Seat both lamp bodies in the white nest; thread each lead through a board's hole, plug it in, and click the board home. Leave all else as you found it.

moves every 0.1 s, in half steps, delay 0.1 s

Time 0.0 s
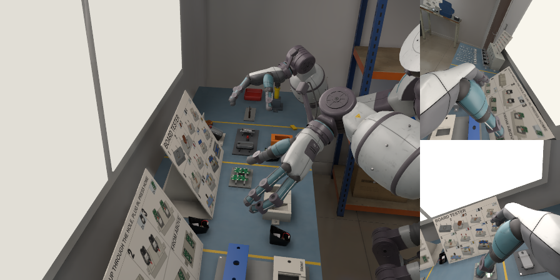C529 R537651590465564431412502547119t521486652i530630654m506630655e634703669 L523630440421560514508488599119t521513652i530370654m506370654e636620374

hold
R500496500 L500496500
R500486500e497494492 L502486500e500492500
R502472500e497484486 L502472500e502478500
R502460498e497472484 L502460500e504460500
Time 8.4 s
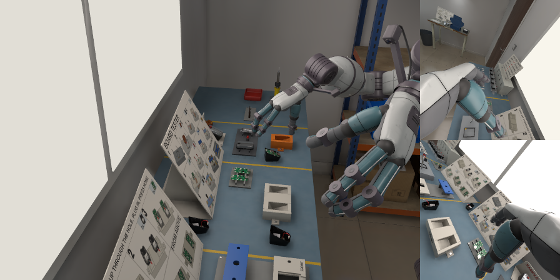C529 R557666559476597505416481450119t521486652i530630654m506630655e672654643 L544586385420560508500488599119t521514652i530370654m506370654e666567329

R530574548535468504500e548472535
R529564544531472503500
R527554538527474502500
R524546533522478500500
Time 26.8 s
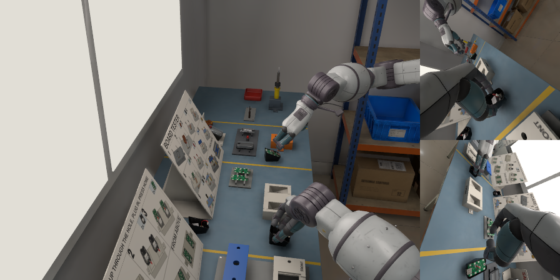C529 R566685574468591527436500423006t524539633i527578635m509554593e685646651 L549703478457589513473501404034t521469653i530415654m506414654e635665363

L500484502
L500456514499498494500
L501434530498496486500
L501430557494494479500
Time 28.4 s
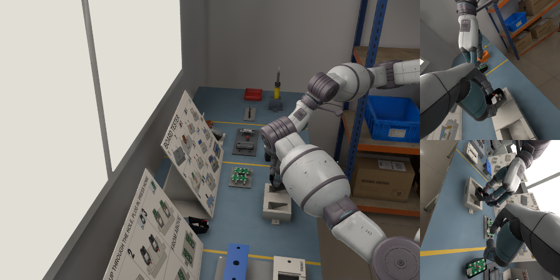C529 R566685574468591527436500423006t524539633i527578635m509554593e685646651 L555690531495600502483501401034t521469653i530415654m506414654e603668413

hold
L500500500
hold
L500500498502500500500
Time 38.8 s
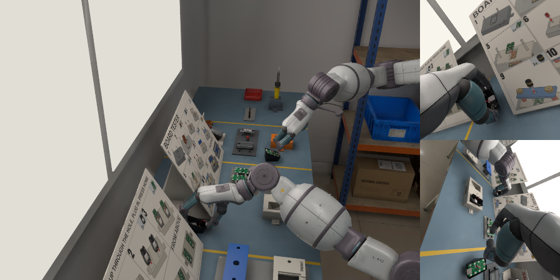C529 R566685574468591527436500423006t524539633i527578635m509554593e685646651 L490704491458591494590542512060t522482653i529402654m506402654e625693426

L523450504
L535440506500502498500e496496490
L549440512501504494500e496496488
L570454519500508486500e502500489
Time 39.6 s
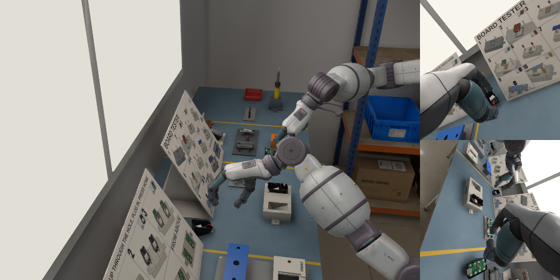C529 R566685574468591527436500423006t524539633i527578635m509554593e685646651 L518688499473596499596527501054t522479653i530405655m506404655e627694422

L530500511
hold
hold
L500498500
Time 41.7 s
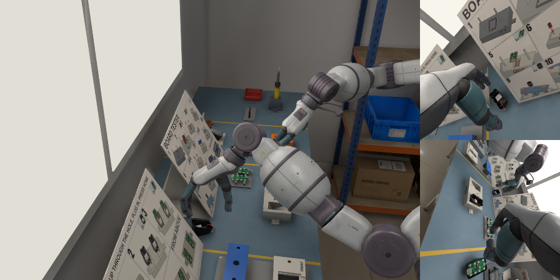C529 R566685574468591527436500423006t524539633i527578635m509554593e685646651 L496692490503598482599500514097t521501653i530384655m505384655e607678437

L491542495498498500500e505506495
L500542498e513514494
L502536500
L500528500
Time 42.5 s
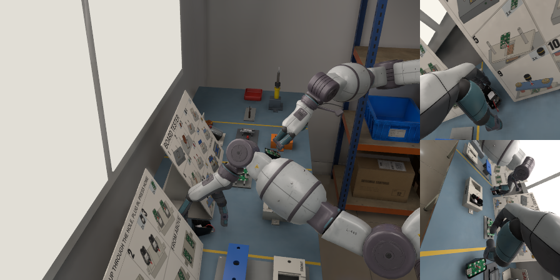C529 R566685574468591527436500423006t524539633i527578635m509554593e685646651 L495705489503598481599500515097t521501653i530384655m505384655e609680436

hold
hold
hold
L504500501
L509500505
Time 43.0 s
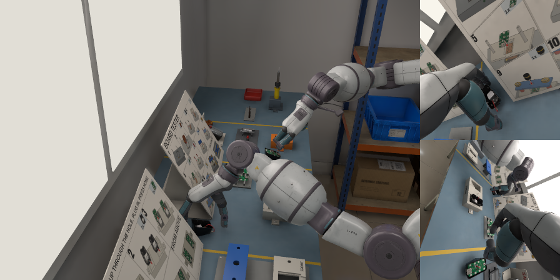C529 R566685574468591527436500423006t524539633i527578635m509554593e685646651 L495705489503598481599500515097t521501653i530384655m505384655e609681436

L513500506502498500500
L513500506
L515500506502498500500
L519500507502498500500
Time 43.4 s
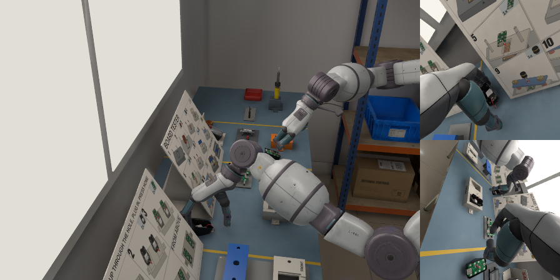C529 R566685574468591527436500423006t524539633i527578635m509554593e685646651 L498705491503598482599500516097t521501653i530383655m505384655e611682436

L527500504504504501500
L532500499506510501500
L537500490506516501500
L540498487508520499500
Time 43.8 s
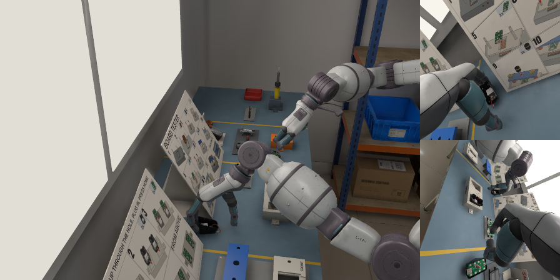C529 R566685574468591527436500423006t524539633i527578635m509554593e685646651 L504705491501599485600501510097t521501653i530383655m505384655e616686432

L542500487510522498500
L541500489510522498500e530516448
L535500490508520499500
L525498492506516499500
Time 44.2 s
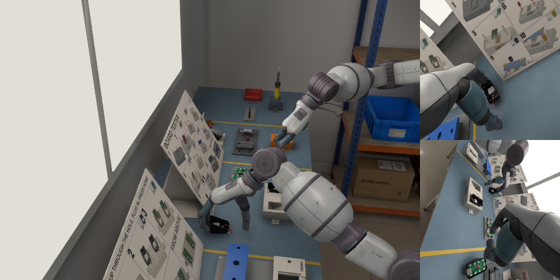C529 R566685574467591527436500423006t524539633i527578635m509554593e685647651 L513705489499600491600500494097t521501653i530383655m505384655e622690422

L513502496504508499500
L504500499
hold
hold
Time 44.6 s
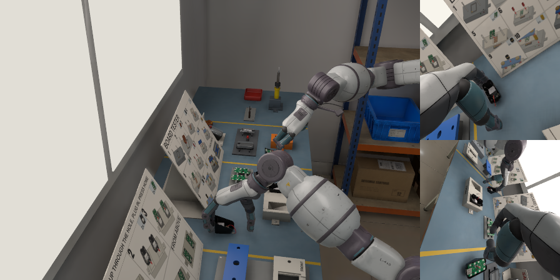C529 R566685574468591527436500423006t524539633i527578635m509554593e685647651 L514705488499600493600500490097t521501653i530383655m505384655e624691419

L496496501
L494486501500502500500
L492468503498506500500
L492452503498512502500
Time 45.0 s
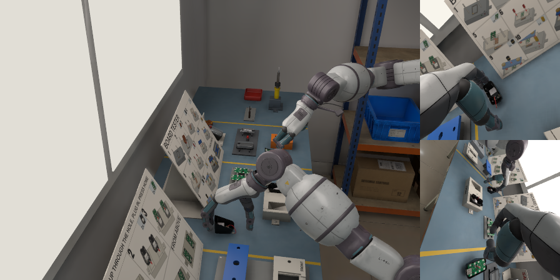C529 R566685574468591527436500423006t524539633i527578635m509554593e685647651 L513702488499600493599500489097t521501653i530383655m505384655e622690420

L497442505497522505500
L503444504493532507500
L505456503491540510500
L507476503493544509500
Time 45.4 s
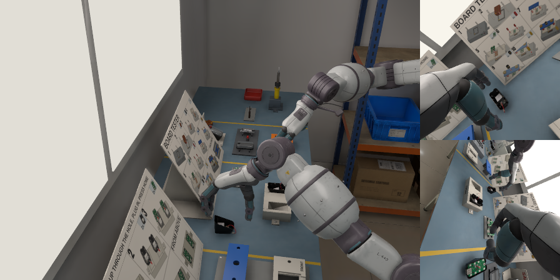C529 R566685574467591527436500423006t524539633i527578635m509554593e685646651 L513691489492599489594504468097t521501653i530383655m505384655e618685415

L509486503493546509500
L509490503494548511500
L509490503492548511500
L509494503491548510500
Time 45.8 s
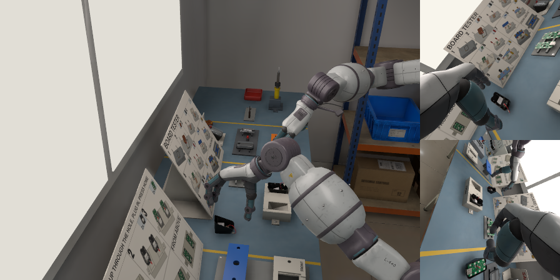C529 R566685574468591527436500423006t524539633i527578635m509554593e685647651 L514688490480597487578508437097t521501653i530383655m505384655e618682406

L509492503493548509500
L508494501493548509500
L508494501493548509500
L506494501493550509500
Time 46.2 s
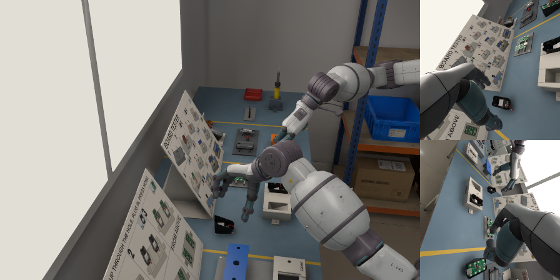C529 R566685574467591527436500423006t524539633i527578635m509554593e685647651 L516686490469594490551508414097t521501653i530383655m505384655e618677397

L506494501493550509500
L506494501491548510500
L506494501491548510500
L506496499493546509500
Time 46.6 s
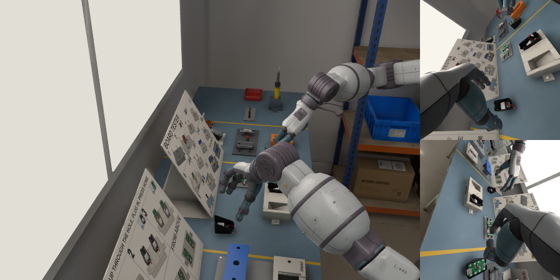C529 R566685574468591527436500423006t524539633i527578635m509554593e685647651 L517685491459591497517504402097t521501653i530383655m505384655e615671392

L506500497495540509500
L506504497495532507500
L502504498496518503500
L500502500
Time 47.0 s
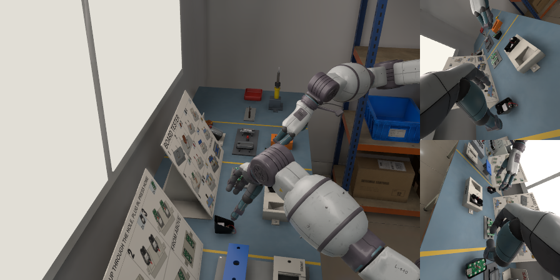C529 R566685574468591527436500423006t524539633i527578635m509554593e685647651 L517685491454589504494501400097t521501653i530383655m505384655e614669389

hold
hold
hold
L494510501t500499500i500501500m500501500
L488524500t500495500i500505500m500505500
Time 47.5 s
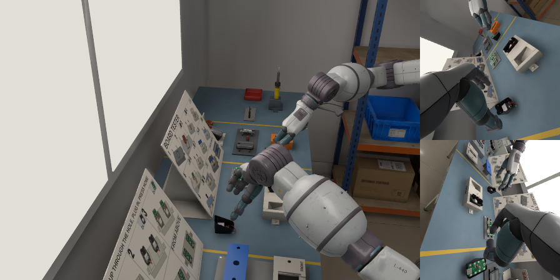C529 R566685574467591527436500423006t524539633i527578635m509554593e685647651 L517685491455589504494501400097t521501653i530384655m505384655e614669390

L484536501t500492500i500508500m500508500
L482542501t500490500i500510500m500510500
L482542503t500489500i500510500m500511500
L482540503t500489500i500510500m500511500
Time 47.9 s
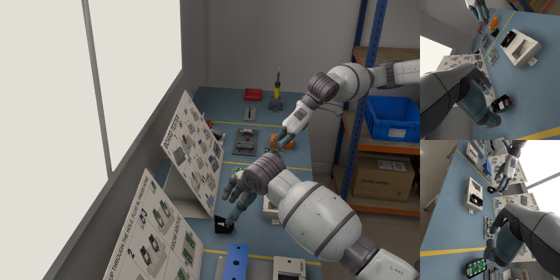C529 R566685574468591527436500423006t524539633i527578635m509554593e685647651 L513694491455589504494501400075t521490653i530395655m506395655e614671392

L482534503t500490500i500510500m500505500
L484532501500498500500t500497500i500505500m500505500
L488526500t500498500i500503500m500504500
L490522500t500502500m500501500
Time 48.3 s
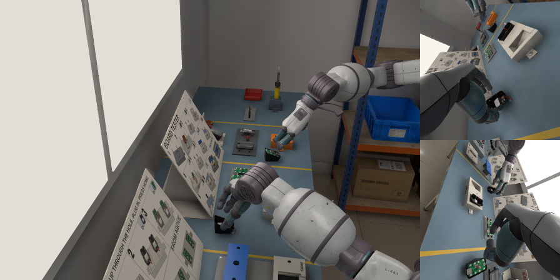C529 R566685574468591527436500423006t524539633i527578635m509554593e685647651 L510700491455589503495501400059t522482653i530403655m506403655e614672394

L492514501t500497500i500504500m500501500
L494512501t500499500i500501500
L496506501t500498500i500501500m500502500
Lt500499500i500499500m500501500
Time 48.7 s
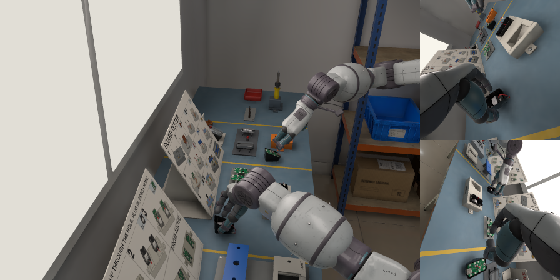C529 R566685574468591527436500423006t524539633i527578635m509554593e685647651 L509703491455589503495501400056t522481653i530406655m506404655e614673396

Li500499500
Lt500499500
Lt500498500i500503500m500502500
Lt500495500i500506500m500506500
Lt500492500i500509500m500509500
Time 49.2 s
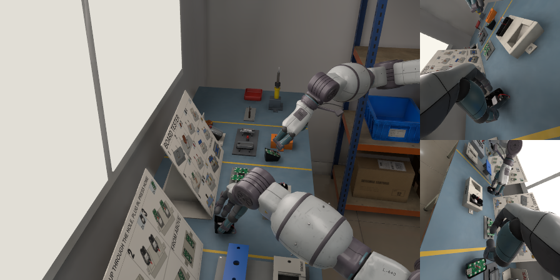C529 R566685574468591527436500423006t524539633i527578635m509554593e685647651 L509703491455589503495501400050t522478653i530408655m506407655e614673396

Lt500490500i500506500m500510500
Lt500490500i500506500m500506500
Lt500496500i500505500m500504500
Lt500496499i500504499m500503499
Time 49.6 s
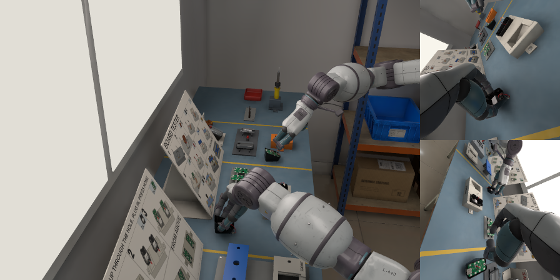C529 R566685574468591527436500423006t524539633i527578635m509554593e685647651 L509703491455589503495501400035t522471654i530415655m506415655e614673395

Lt500489497i500508498m500505498
Lt501483495i500510497m500506497
hold
Lt501483496i500510497
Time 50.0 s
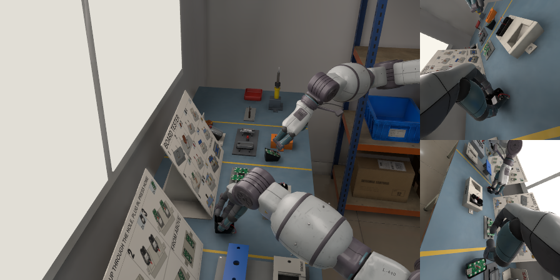C529 R566685574468591527436500423006t524539633i527578635m509554593e685647651 L509703491455589503495501400033t522470653i530416654m505416654e614673395

hold
hold
L500496500
L502488500
L507474503499502496500
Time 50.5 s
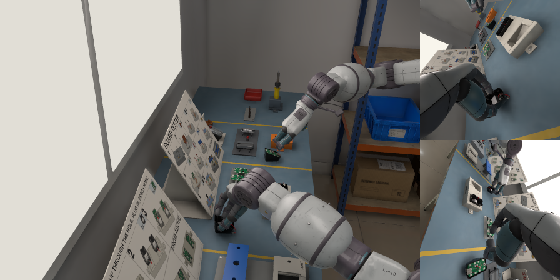C529 R566685574468591527436500423006t524539633i527578635m509554593e685647651 L509702492455589503495501400033t522470653i530417654m505416654e614673395

L515460508499502492500
L522450513500504490500
L529450516500504486500
L540458520497506482500
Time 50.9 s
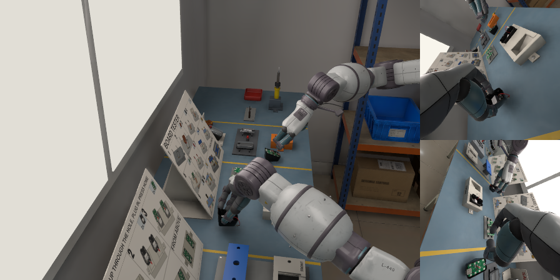C529 R566685574468591527436500423006t524539633i527578635m509554593e685647651 L513694493460591504493501400033t522470653i530417654m505416654e611669396

L553472526496506478500
L562486530498506478500
L566496534498506478500
L568504533498506476500
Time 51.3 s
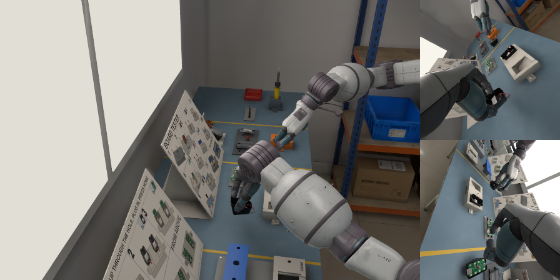C529 R566685574468591527436500423006t524539633i527578635m509554593e685647651 L525689499473596504489501401033t522470653i530417654m505416654e609668398

L568502533498508476500
L568502533498508476500
L566504534498506478500
L560506531497504484500
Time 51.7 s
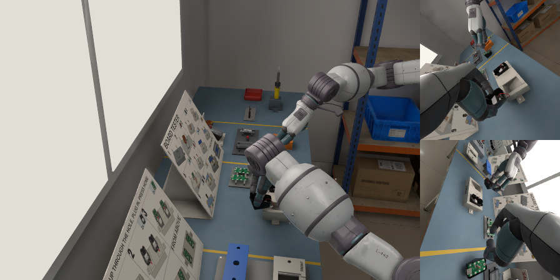C529 R566685574468591527436500423006t524539633i527578635m509554593e685647651 L540689505489599503484501401033t522470653i530417654m505416654e609670401

L550508522499502492500
L537506516
L526506512
L513504508500500498500
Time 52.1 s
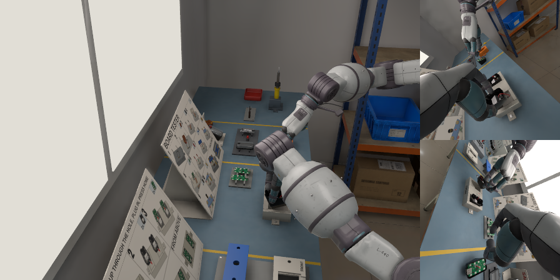C529 R566685574468591527436500423006t524539633i527578635m509554593e685647651 L549691510494600502483501401033t522470653i530417654m505416654e611672401

hold
L500500500
hold
hold
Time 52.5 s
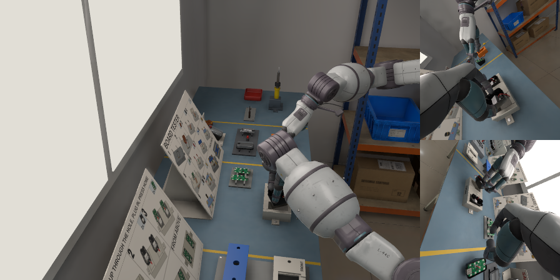C529 R566685574468591527436500423006t524539633i527578635m509554593e685647651 L551691511495600502483501401033t522470653i530417654m505416654e611672402

hold
L500508500500500502500
L500516500
L500524498501502504500
L498526498
